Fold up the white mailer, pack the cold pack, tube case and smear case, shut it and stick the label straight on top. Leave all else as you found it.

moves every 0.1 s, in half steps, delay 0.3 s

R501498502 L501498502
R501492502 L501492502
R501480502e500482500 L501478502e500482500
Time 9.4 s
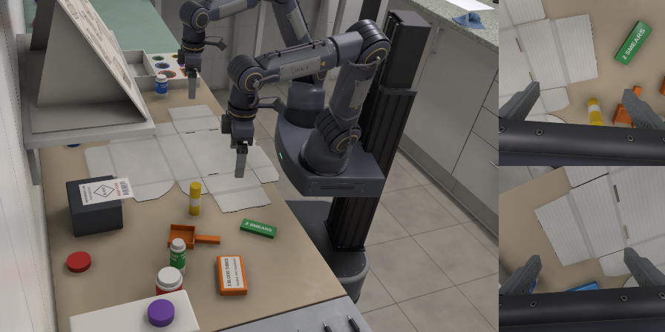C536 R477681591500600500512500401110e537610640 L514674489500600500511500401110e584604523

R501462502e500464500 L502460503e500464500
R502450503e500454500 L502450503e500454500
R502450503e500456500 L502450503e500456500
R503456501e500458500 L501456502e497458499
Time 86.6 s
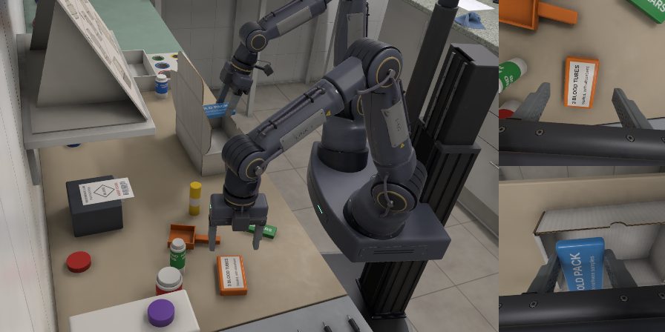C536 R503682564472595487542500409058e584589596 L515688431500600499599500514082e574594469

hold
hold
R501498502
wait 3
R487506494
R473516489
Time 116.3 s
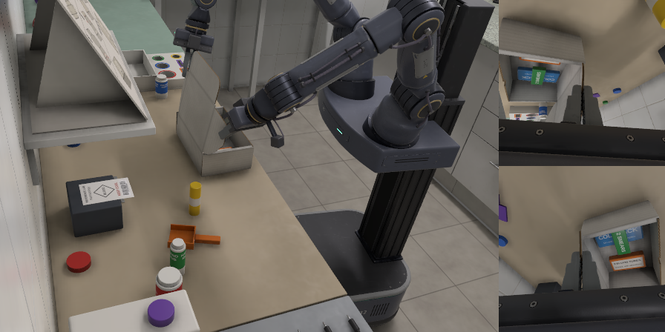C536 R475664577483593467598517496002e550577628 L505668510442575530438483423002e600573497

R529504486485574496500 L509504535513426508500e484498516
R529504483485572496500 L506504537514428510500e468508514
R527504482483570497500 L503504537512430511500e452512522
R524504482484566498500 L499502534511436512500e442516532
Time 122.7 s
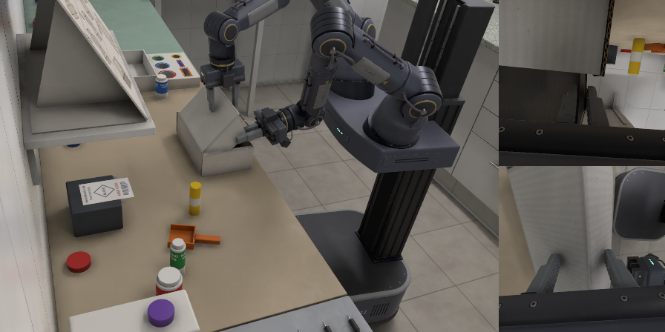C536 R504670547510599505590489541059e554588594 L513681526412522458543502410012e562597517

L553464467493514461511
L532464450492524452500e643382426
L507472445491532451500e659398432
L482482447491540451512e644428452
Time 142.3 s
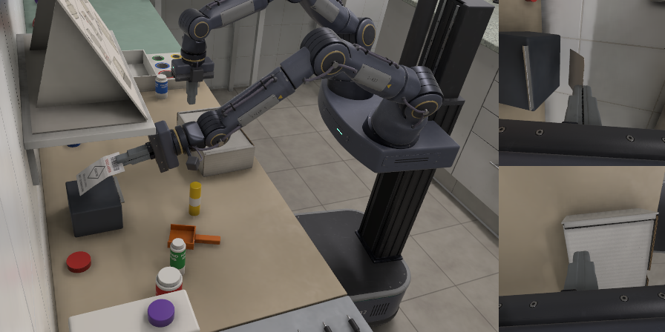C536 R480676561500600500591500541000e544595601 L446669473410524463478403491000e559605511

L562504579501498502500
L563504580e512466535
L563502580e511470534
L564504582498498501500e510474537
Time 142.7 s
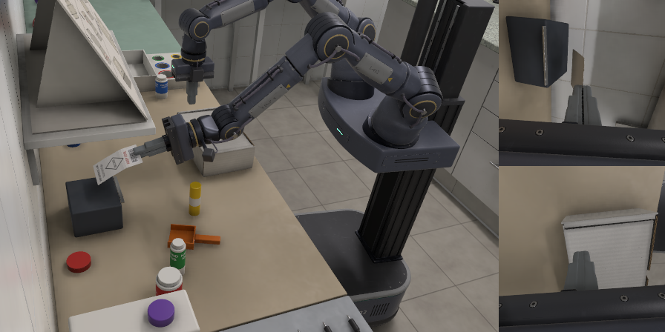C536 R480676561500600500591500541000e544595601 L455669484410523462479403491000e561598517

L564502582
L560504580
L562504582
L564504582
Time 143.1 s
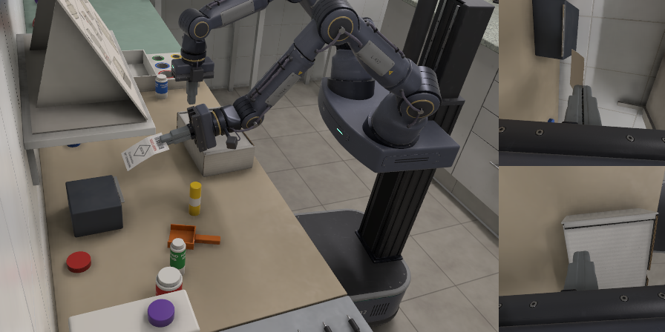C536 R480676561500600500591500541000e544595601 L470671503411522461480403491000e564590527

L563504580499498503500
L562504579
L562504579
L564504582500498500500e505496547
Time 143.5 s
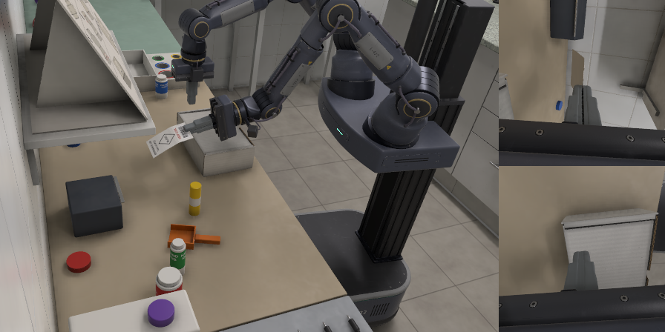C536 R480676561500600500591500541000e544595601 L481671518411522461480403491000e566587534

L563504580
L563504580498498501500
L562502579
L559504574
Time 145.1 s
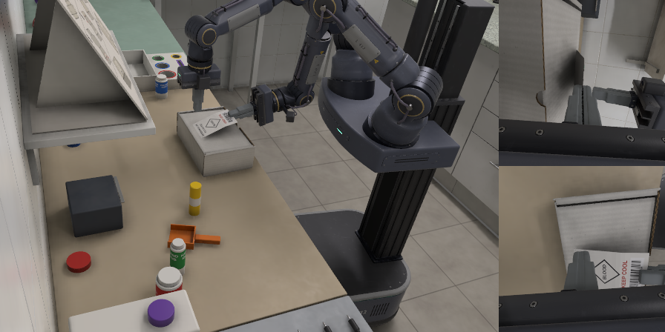C536 R487678550500600500591500541000e547596595 L508681552411521459481402491000e564593560

R506542498
R504530502
R503512501
hold
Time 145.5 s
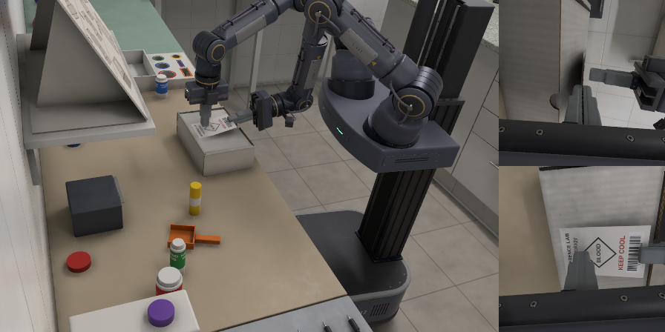C536 R491687544500600500591500542000e547599591 L508684552411521459481402491000e563595561

hold
L503498501500500500513
hold
hold
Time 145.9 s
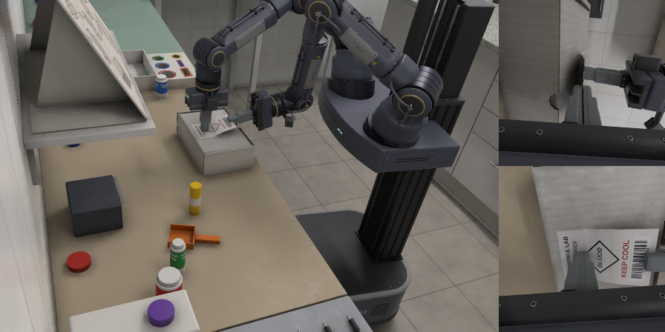C536 R491688544500600500591500542000e547599591 L508684552411521459481402491000e563595561

hold
hold
hold
L511498505
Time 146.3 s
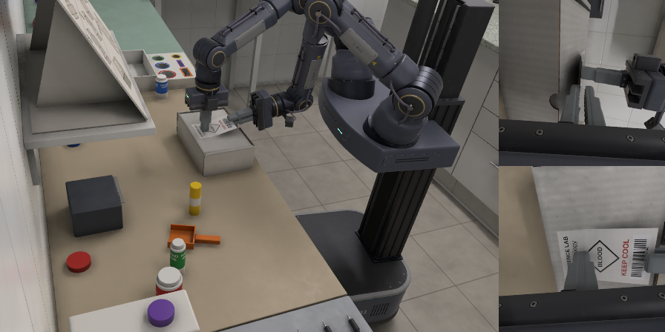C536 R491688544500600500591500542000e547599591 L508684552411521459481402491013e563595560

L524494511
L541488518
L549484523
R504500502 L555476525
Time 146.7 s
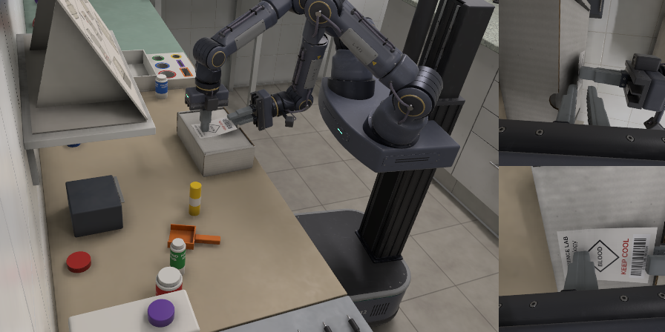C536 R491688544500600500591500542000e547599591 L509683553411521459481402491013e564595561

R508486504e509490499 L555462525
R522478512 L545462521
R544482519 L524478511
R546500522
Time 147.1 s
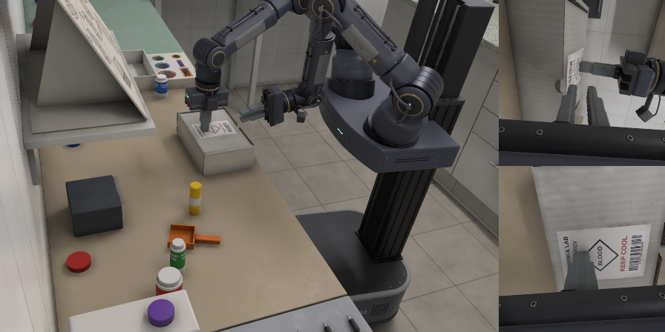C536 R492688544500600500591500542000e547599591 L519679558411521459481402491013e569590565

R531516513
R511520505
R503516501
R503508501
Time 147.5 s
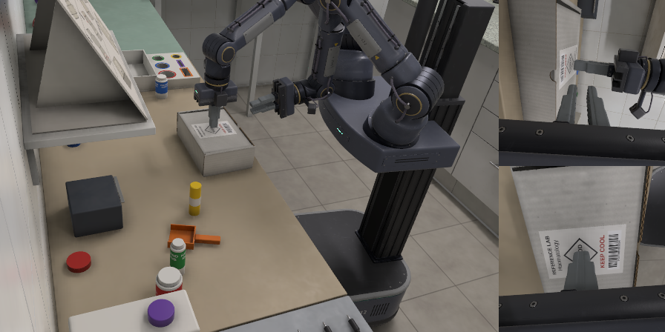C536 R499686548500600500591500542000e551591594 L524675560411521459481402491013e571588566

R503508501
R504498502
R509484503
R524476511 L502498499
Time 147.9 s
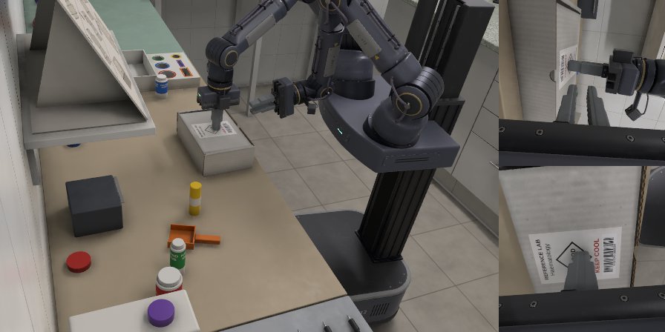C536 R499689548500600500591500542000e551592593 L524675560411521459481402491013e571588566

R544478519
R548496521
R531516513
R512524507
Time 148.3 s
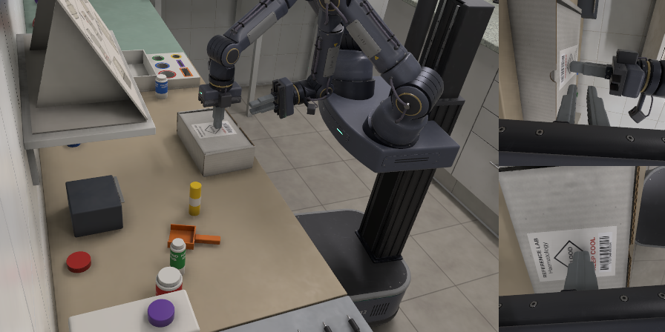C536 R502686550500600500591500542000e554587596 L523676560411521459481402491013e571588566

R504520502
R503510501
R503506501
hold
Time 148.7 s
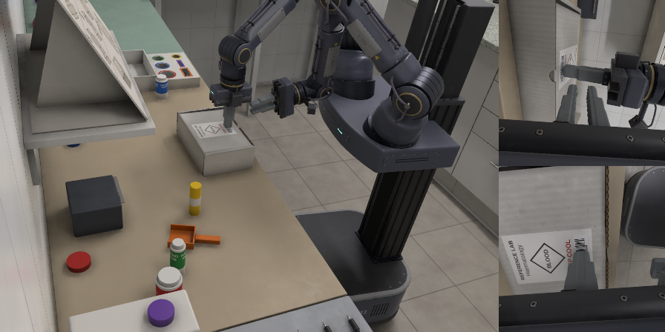C536 R508689552500600500591500542000e555586596 L523676560411521459481402491013e571588566

hold
R504484502500500500513 L503480501501500502504
R506460506500500500531 L505462497501500502516e518468476
R512434526 L521448484e527456465
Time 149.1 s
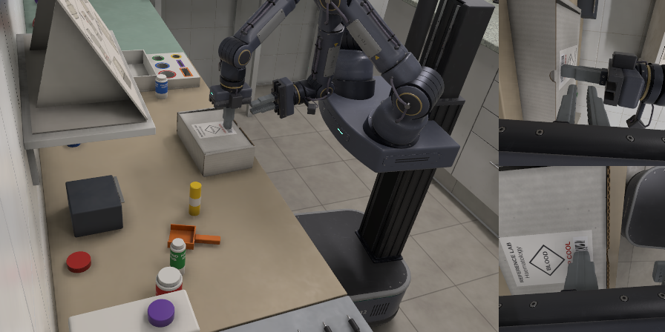C536 R508689552500600500591500542000e555586596 L523676560411521459481402491013e571588566

R520422552500500500540 L541450468500498500532e532454462
R528420575500500500531 L559458451e530458466
R532426584500500500531 L569472442500500500535e524470472
R533428589 L574478434e519476475
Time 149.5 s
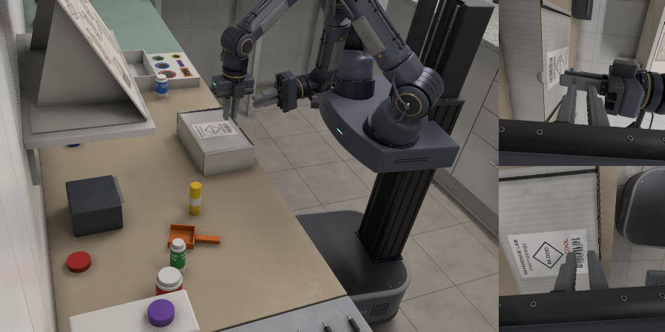C536 R509680556500600500591500542022e557581599 L526668557411520459482402491018e574582562

R531432585 L570480436e516482477
R521456553 L544486461e507490486
Le501498494
L502500499
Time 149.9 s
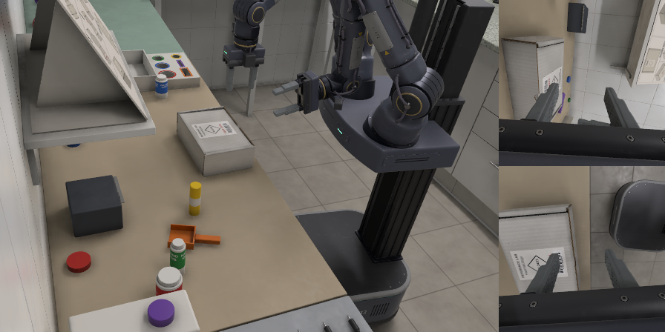C536 R516663575499600499591501542060e569566619 L542662544411521459481402491060e581574554

hold
hold
hold
hold
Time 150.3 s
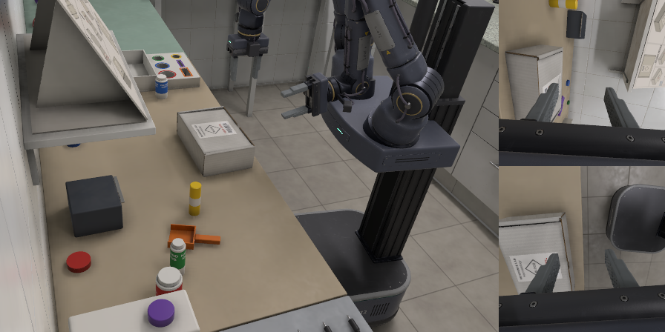C536 R517661578500600500591500542060e570564621 L544661542411521459482402491060e581573553

R502498499 L503500501
hold
hold
R503498501
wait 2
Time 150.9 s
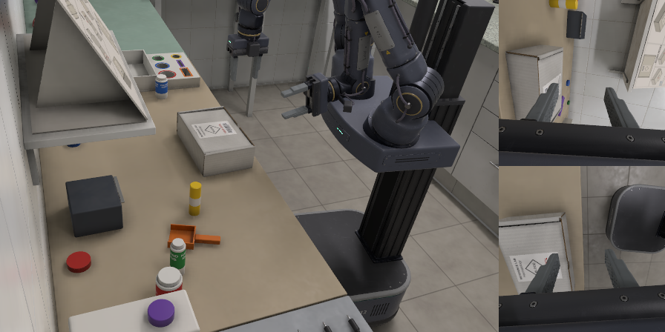C536 R517661578500600500591500542060e570564621 L544661542411521459482402491060e581573554

hold
hold
hold
hold
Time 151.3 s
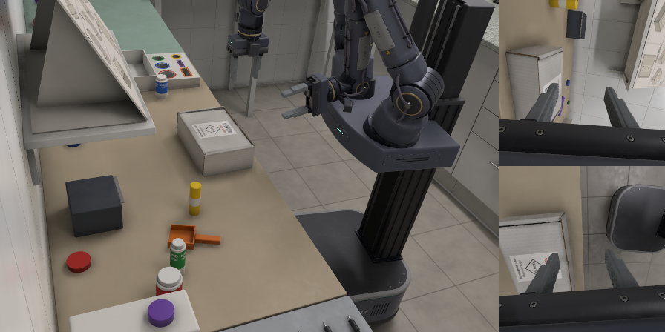C536 R517661578500600500591500542060e570564621 L544661542411521459482402491060e581573554

hold
hold
hold
hold
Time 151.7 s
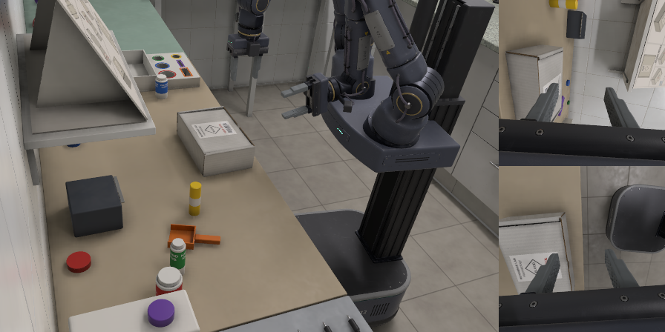C536 R517661578500600500591500542060e570564621 L544661542411521459482402491060e581573554

done
